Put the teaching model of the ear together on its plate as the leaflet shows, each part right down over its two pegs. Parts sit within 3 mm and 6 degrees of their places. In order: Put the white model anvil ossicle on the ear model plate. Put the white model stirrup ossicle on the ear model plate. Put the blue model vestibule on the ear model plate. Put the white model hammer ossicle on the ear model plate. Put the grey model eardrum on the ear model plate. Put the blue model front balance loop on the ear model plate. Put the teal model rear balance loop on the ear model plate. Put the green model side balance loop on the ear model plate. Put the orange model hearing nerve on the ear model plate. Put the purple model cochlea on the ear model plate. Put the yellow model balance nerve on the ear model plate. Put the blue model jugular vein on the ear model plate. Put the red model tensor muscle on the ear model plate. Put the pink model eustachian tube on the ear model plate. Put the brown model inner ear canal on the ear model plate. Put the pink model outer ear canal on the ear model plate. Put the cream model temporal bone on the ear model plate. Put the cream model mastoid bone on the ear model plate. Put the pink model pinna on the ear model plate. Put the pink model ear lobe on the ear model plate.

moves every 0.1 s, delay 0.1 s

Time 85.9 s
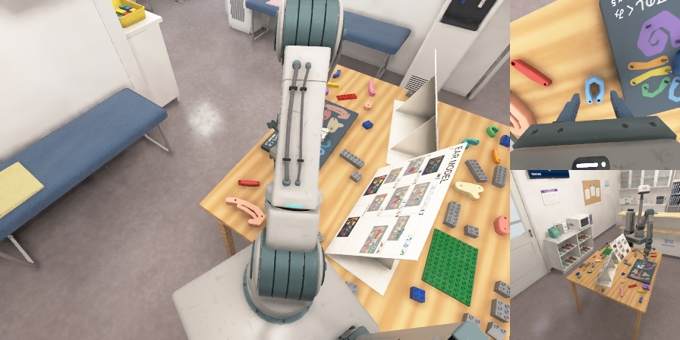C554 R526686387501600500576500565057e522547352 E468554

R500506500
R499512499
R499517500500501500500
R499518500
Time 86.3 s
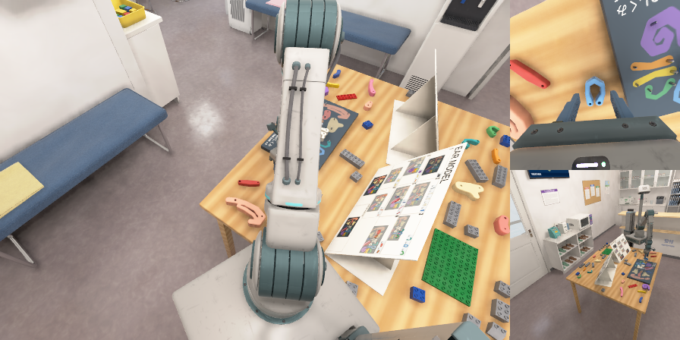C554 R526689387501600500576500565057e522549353 E468554

R500514500
R500509500500500501474
hold
hold
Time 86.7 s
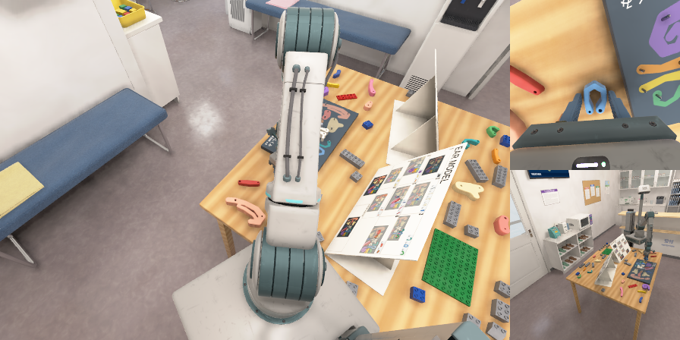C554 R526695387500600500577500564042e523554357 E468554

R500501500
R500499500
R500488500
R500475500500502500500
R503467501500509500500
